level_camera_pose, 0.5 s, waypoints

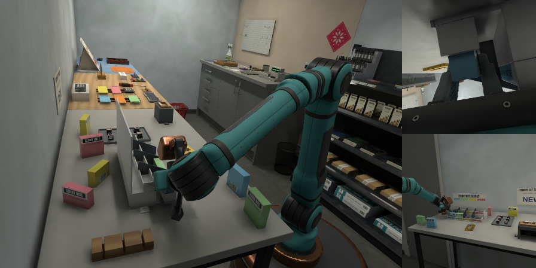R -56 409 623, -32 57 75, -92 0 -39, 27. Base. Camera 453, 4 38 93, 99 -11 0
R486602406468557575408500461027 B500500500

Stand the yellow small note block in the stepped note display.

R487597404468557575408500460036
